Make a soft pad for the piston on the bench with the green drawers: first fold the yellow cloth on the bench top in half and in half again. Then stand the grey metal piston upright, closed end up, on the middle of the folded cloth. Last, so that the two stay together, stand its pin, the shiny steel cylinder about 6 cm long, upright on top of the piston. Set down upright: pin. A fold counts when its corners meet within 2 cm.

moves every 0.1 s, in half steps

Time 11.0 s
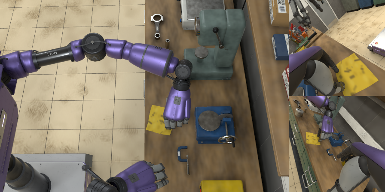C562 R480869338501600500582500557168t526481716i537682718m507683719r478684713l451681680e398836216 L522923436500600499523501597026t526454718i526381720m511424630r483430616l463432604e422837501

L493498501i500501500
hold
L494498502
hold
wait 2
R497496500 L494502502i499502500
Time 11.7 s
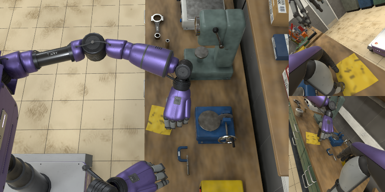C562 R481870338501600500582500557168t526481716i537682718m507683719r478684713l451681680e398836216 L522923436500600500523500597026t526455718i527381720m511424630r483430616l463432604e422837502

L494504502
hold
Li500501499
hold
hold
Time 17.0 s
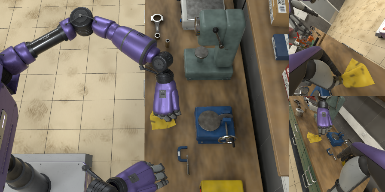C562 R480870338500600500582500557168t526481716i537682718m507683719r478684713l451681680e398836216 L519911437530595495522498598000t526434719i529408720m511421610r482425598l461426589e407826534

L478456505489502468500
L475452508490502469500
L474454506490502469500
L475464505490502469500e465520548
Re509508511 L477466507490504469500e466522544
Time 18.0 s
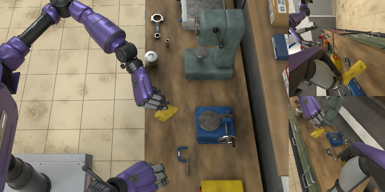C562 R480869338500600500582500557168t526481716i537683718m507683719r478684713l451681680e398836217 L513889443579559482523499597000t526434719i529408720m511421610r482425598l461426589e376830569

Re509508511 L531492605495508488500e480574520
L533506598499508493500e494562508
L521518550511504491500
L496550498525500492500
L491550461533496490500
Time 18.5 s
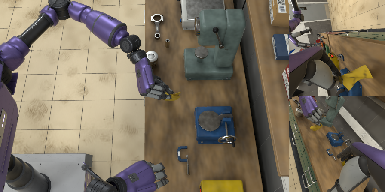C562 R481869338501600500582499557168t526481716i537683718m507683719r478684713l451681680e398836216 L519894459583552482529488595000t526434719i529408720m511421610r482425598l461426589e371839574

L486534452533496490500
L479516450533498490500e555434451
L477510448533500493500e560430441
L478516437529500494500
L475530427526500497500
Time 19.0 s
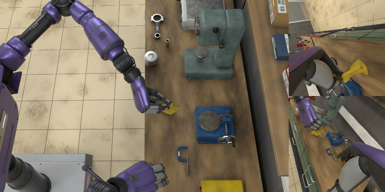C562 R481870338500600500582500557168t526481716i537683718m507683719r478684713l451681680e398837217 L515901446588547497525459588000t526434719i529408720m511421610r482425598l461426589e380822565

L471540420520500496500
L469546416515502496500
L467552415507502499500
L469552416
L473542431496502501500
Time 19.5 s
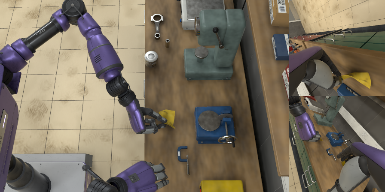C562 R481870338501600500582500557168t526481716i537683718m507683719r478684713l451681680e398837217 L509913424589546503523451584000t526434719i529408720m511421610r482425598l461426589e395824550

L479532450
L485518473496504501500
hold
L496500498
hold
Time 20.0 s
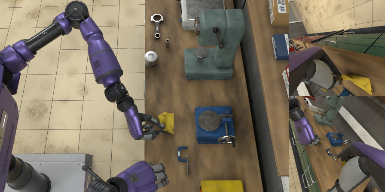C562 R481869338501600500582500557168t526481716i537683718m507683719r478684713l451681680e398837217 L507916419589546501524453585000t526434719i529408720m511421610r482425598l461426589e398829548

hold
hold
hold
L494502500
hold
hold
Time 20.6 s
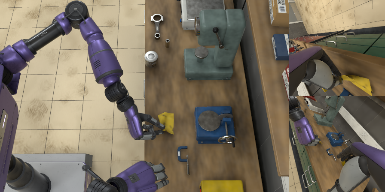C562 R481869338501600500582500557168t526481716i537683718m507683719r478684713l451681680e398837217 L507917419589546500524453585000t526434719i529408720m511421610r482425598l461426589e398829548

L497498500
hold
L492488509496500498500
L485470526489498496500
L479452544482498494500
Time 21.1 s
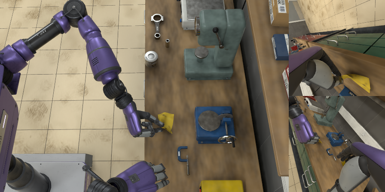C562 R481870338500600500582500557168t526481716i537683718m507683719r478684713l451681680e398837217 L506914422589545499523456587000t526434719i529408720m511421610r482425598l461426589e395830552

L477442553478496492500
L475446555475496492500
L476456552475496489500
L476468552475496489500
L476476549478494490500
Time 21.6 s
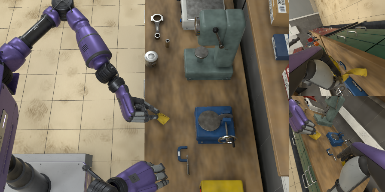C562 R481869338500600500582500557168t526481716i537683718m507683719r478684713l451681680e398837217 L500901435592538493517475595000t526434719i529408720m511421610r482425598l461426589e375839571

L472480542482496491500
L465486527490498495500
L472490516497498497500
L485496504
hold
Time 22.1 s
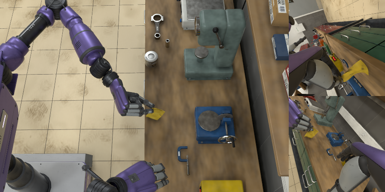C562 R481869338501600500582500557168t526481716i537683718m507683719r478684713l451681680e398837217 L494897442594534492514483597000t526434719i529408720m511421610r482425598l461426589e363845579

L499500498
hold
hold
hold
L497498500
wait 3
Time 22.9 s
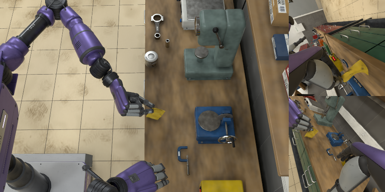C562 R481869338500600500582500557168t526481716i537683718m507683719r478684713l451681680e398837217 L494897442594534492514482597000t526434719i529408720m511421610r482425598l461426589e363845579

hold
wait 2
L501484504495498494500
L508470509488496486500
L518470521485496482500e493544501
L533476533485496479500e491546502
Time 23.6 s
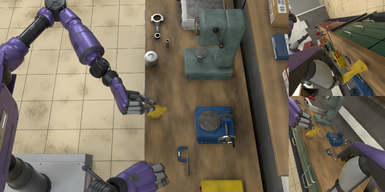C562 R481869338500600500582500557168t526481716i537683718m507683719r478684713l451681680e398837217 L495893443596528493511487599000t526434719i529408720m511421610r482425598l461426589e360850580

L539488537486498480500e495554497
L538498536489498483500e499562493
L538498536489496483500e499566493
L536502533490496485500e506572485
L533502530493496485500e506570485
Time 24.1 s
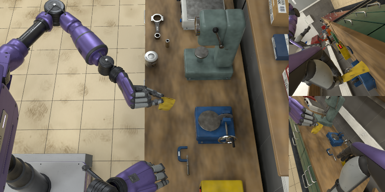C562 R481869338501600500582500557168t526481716i537683718m507683719r478684713l451681680e398837217 L507890453599512493507499600000t526434719i529408720m511421610r482425598l461426589e355863581

L520502520e508552485
hold
hold
hold
hold
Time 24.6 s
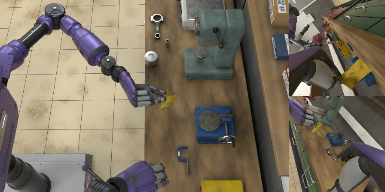C562 R481869338501600500582500557168t526481716i537683718m507683719r478684713l451681680e398836217 L510890456599508494506500600000t526434719i529408720m511421610r482425598l461426589e354868581

hold
hold
hold
hold
hold
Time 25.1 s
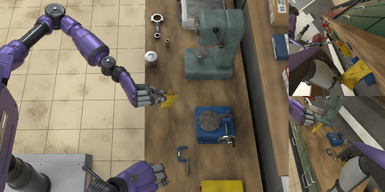C562 R481869338501600500582500557168t526481716i537683718m507683719r478684713l451681680e398836217 L510890456600508495506500600000t526434719i529408720m511421610r482425598l461426589e354868581

hold
hold
hold
hold
hold
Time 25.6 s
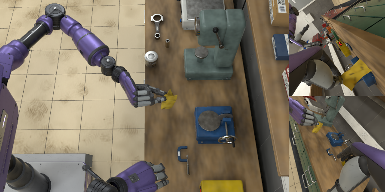C562 R481869338501600500582500557168t526481716i537683718m507683719r478684713l451681680e398836217 L510890456600508495506500600000t526434719i529408720m511421610r482425598l461426589e354868581

hold
hold
hold
hold
hold
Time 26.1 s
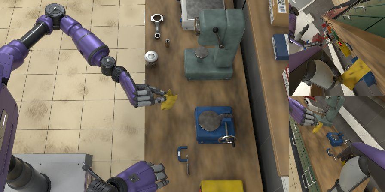C562 R481869338500600500582500557168t526481716i537683718m507683719r478684713l451681680e398836217 L510890456600508495506500600000t526434719i529408720m511421610r482425598l461426589e354868581

hold
hold
hold
hold
hold
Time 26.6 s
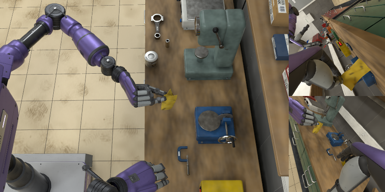C562 R481869338501600500582500557168t526481716i537683718m507683719r478684713l451681680e398836217 L510890456600508495506500600000t526434719i529408720m511421610r482425598l461426589e354868581

hold
hold
hold
hold
L503496500500500506500
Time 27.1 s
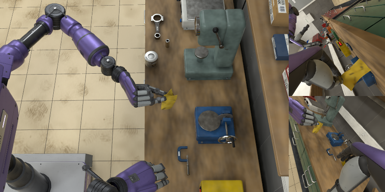C562 R481869338501600500582500557168t526481716i537683718m507683719r478684713l451681680e398836217 L510890456600508495506500600000t526434719i529408720m511421610r482425598l461426589e354868581

L510494502501502510500
L511492504500502513500
L511494504502502514500e541444486
L510494502502500514500e539438488
L510494502500500513500e541436484
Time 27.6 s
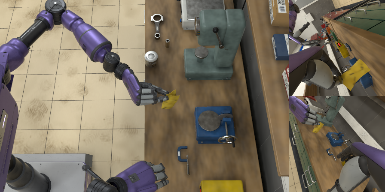C562 R481869338501600500582500557168t526481716i537683718m507683719r478684713l451681680e398837217 L513890457598518494506500600000t526434719i529408720m511421610r482425598l461426589e359855580

L510494502500502513500e540432482
L510494502500502516500e543432477
L513494502502500514500
L510494499502500514500
L511496501502500514500
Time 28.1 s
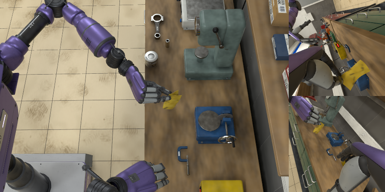C562 R481869338501600500582500557168t526481716i537683718m507683719r478684713l451681680e398836217 L517889457595529493508500600000t526434719i529408720m511421610r482425598l461426589e364838578

L511494501502500514500
L511494504502500514500
L511494501503500516500
L514494501503500516500
L516494500503498516500
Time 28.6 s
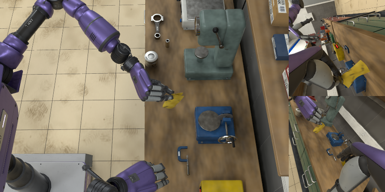C562 R481869338500600500582500557168t526481716i537683718m507683719r478684713l451681680e398836217 L520889458591540491510500600000t526434719i529408720m511421610r482425598l461426589e369816572

L513496502504498517500e552388419
L502506493512498511500e550412423
L492522478521498503500
L479536463526498499500
L475534461526498497500
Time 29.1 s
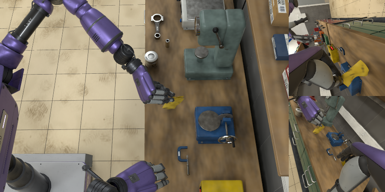C562 R481869338500600500582500557168t526481716i537683718m507683719r478684713l451681680e398837217 L521893455588547497510489599000t526434719i529408720m511421610r482425598l461426589e375799561

L475524464526500494500
L475518464523502493500
L476516463523502493500
L476520463523502496500
L476526450523500499500e559494437
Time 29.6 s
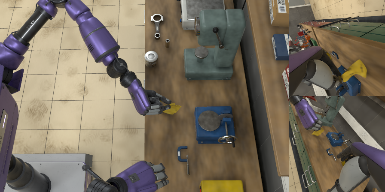C562 R481869338500600500582500557168t526481716i537683718m507683719r478684713l451681680e398837217 L516899446591541507508466594000t526434719i529408720m511421610r482425598l461426589e382799554

L470534436521500500500e566512436
L468542428520498502500e573538438
L467544426517498504500e573552438
L468544425511500504500e568546435
L469542426504500505500
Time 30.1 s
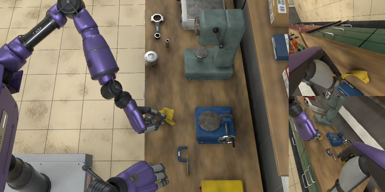C562 R481870338501600500582500557168t526481716i537683718m507683719r478684713l451681680e398837217 L509910429590541517507450586000t526434719i529408720m511421610r482425598l461426589e397805540

L474534438
L480526451497502503500
L488518473
hold
L497498500498502501500
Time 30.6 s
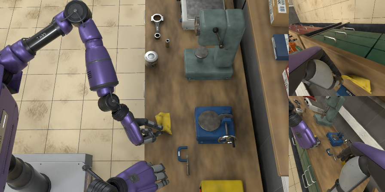C562 R481869338501600500582500557168t526481716i537683718m507683719r478684713l451681680e398837217 L505916418589542518507449586000t526434719i529408720m511421610r482425598l461426589e404810532

L497498503
hold
hold
L497498500
hold
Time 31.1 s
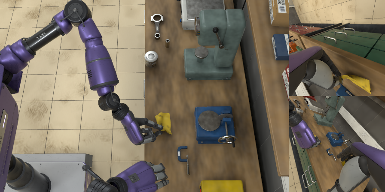C562 R481869338500600500582500557168t526481716i537683718m507683719r478684713l451681680e398837217 L505916418589543517508450586000t526434719i529408720m511421610r482425598l461426589e404809533

L497498500497498497500
L496498501492492494500
L494500502485488492500
L494498502480484488500
L494498505477480485500
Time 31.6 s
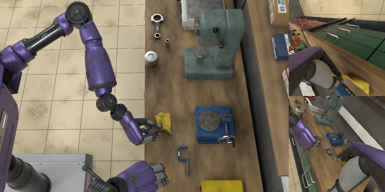C562 R481869338501600500582500557168t526481716i537683718m507683719r478684713l451681680e398837217 L504916419589541521497459591000t526434719i529408720m511421610r482425598l461426589e404820537

L494498505475478482500
L494496505475478482500
L494496502475480482500e505588503
L494496502475482479500
L494498508473486478500
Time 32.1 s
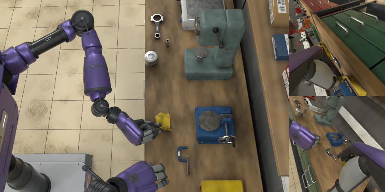C562 R481869338501600500582500557168t526481716i537683718m507683719r478684713l451681680e398837217 L504915420589536529476482595000t526434719i529408720m511421610r482425598l461426589e403842542

L492500509472490476500
L493500511472490476500e485588513
L493500511472490476500e485586504
L494500508472492476500e484586500
L492502509472490476500e488582495
